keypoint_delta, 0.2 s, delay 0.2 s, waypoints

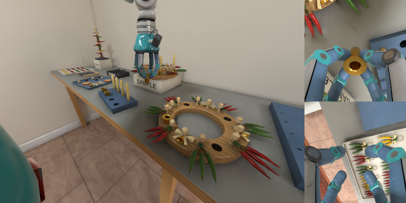R 426 -11 -71, -1 100 -1, 98 1 -18, 40, tips 0 -27 123, 26 0 123, 0 27 123, -27 0 123. L -20 93 382, -1 100 0, -41 0 -91, 19, tips 0 17 122, 17 0 123, 0 -15 122, -15 0 122. Base. Head 38 29. Camera 233, 0 48 88, 100 0 0

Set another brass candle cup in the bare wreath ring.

R501500499495500501504500499t500500500i500500500m500500500r500500500 L610520484503500516499500484t500489494i482500491m500516491r517500490 B500500500 E498500
